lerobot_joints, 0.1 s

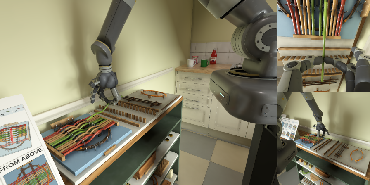R joints 4 40 -11 102 -11 38 3, 616 -153 105, 6 -14 -99, 92 -38 11, 1, tips 0 -14 158, 30 96 176, 0 10 160, -30 99 175. Torso joints 838. Base. Camera 309 518 390, 20 -93 -31, -98 -20 -4
{"j1.pos": 3.6, "j2.pos": 40.3, "j3.pos": -10.5, "j4.pos": 102.4, "j5.pos": -10.6, "j6.pos": 37.6, "j7.pos": 2.7, "grip.pos": 1, "thumb_x.pos": 0.0, "thumb_y.pos": -13.7, "thumb_z.pos": 157.8, "index_x.pos": 30.3, "index_y.pos": 95.9, "index_z.pos": 175.7, "middle_x.pos": 0.0, "middle_y.pos": 10.5, "middle_z.pos": 159.8, "ring_x.pos": -30.3, "ring_y.pos": 98.6, "ring_z.pos": 174.9, "t1.pos": 838.2, "forward.pos": 0.0, "left.pos": 0.0, "turn_left.pos": 0.0}

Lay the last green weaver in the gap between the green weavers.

{"j1.pos": -3.1, "j2.pos": 41.5, "j3.pos": -11.8, "j4.pos": 100.6, "j5.pos": -11.5, "j6.pos": 40.3, "j7.pos": 8.0, "grip.pos": 0, "thumb_x.pos": 0.0, "thumb_y.pos": -9.0, "thumb_z.pos": 155.3, "index_x.pos": 30.3, "index_y.pos": 94.6, "index_z.pos": 176.3, "middle_x.pos": 0.0, "middle_y.pos": 3.0, "middle_z.pos": 155.1, "ring_x.pos": -30.3, "ring_y.pos": 96.1, "ring_z.pos": 175.7, "t1.pos": 838.2, "forward.pos": 0.0, "left.pos": 0.0, "turn_left.pos": 0.0}
